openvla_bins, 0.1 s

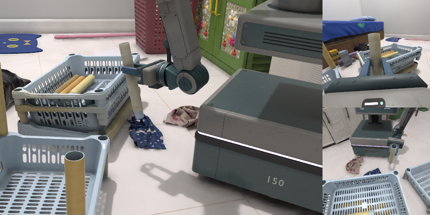R -93 -118 1152, -79 -18 58, 61 -31 73, 31. Camera 672, 7 -91 -41

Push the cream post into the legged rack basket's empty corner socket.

123 130 113 134 118 135 0
